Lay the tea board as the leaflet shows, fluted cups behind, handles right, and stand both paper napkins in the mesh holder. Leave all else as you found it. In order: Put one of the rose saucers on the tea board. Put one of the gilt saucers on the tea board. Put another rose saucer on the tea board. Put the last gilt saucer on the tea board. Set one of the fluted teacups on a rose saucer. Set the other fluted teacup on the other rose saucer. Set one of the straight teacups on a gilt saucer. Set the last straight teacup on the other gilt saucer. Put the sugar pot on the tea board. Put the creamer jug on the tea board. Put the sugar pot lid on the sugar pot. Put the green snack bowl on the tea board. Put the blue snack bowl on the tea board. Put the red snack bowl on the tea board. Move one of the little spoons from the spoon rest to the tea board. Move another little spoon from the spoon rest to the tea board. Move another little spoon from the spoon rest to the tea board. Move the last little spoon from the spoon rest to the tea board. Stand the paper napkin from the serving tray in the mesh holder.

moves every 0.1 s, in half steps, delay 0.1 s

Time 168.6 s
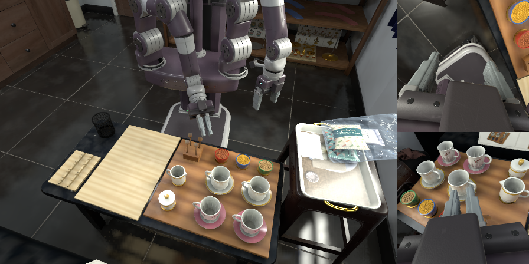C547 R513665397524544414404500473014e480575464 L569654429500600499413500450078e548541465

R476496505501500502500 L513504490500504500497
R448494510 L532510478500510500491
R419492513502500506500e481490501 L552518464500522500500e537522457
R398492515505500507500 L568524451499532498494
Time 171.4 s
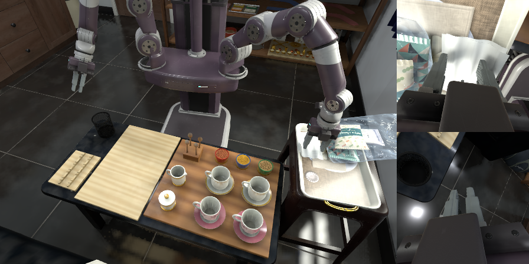C547 R370654452469580449421449467014e421547489 L615680395501600500403501523052e583572430

R474496515503502503500
R490498506
hold
hold
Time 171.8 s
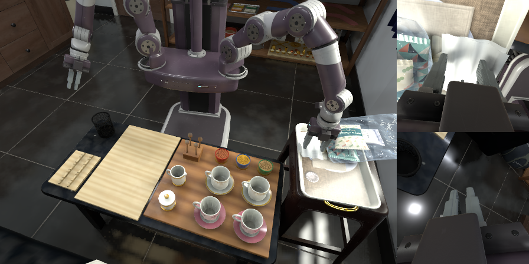C547 R367653454468581450421448467014e420547490 L615680395501600500403501523052e583572430

hold
hold
L500504500
L499512498
L499516498499500503500
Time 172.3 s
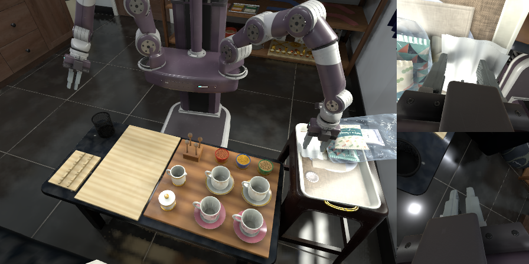C547 R367653454468581450421448467014e420547490 L615681395501600500403501523052e584573430

L497516499
L498514501
L500510500
hold
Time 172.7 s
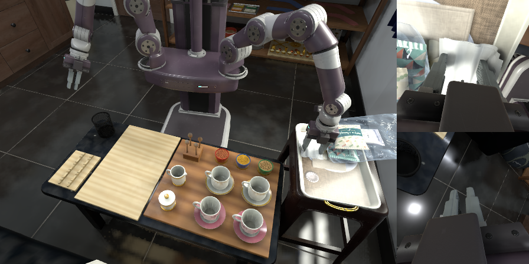C547 R367653454468581450421448467014e420547490 L615684395500600499403500523052e585574429

hold
L500506500500502500490
L500504500
hold
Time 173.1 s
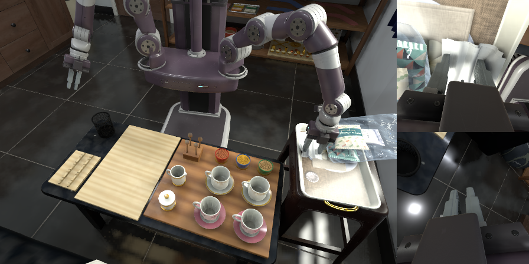C547 R367653454468581450421448467014e420547490 L615684394500600499403500524042e585575429

hold
L500504500500500500490
L500504500500500500490
hold
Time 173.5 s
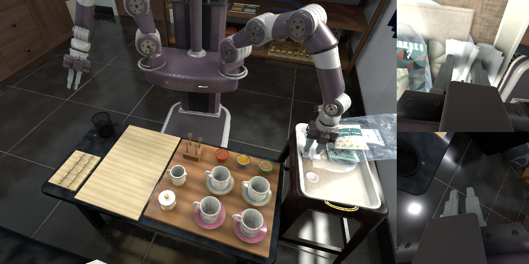C547 R367653454468581450421448467014e420547490 L615684394500600499403500524032e585575429

hold
L499504503500498500492
hold
hold
